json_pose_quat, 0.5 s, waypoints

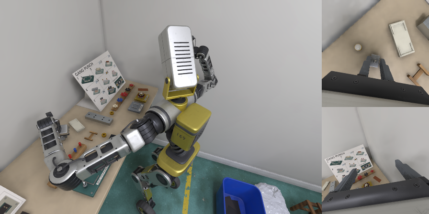R 320 -355 395, 95 3 -33, 3 -100 2, 110. L 489 399 25, 34 -22 -91, -54 -84 0, 26. Base. Camera -209 536 787, 40 -64 -65, -78 -61 13
{"right": {"position": [0.320, -0.355, 0.395], "rotation": [0.003, -0.814, -0.019, -0.581], "gripper": 0.110}, "left": {"position": [0.489, 0.399, 0.025], "rotation": [0.058, 0.938, -0.278, 0.198], "gripper": 0.026}, "base": [0.000, 0.000, 0.000]}

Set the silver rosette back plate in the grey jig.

{"left": {"position": [0.489, 0.399, 0.028], "gripper": 0.000}}
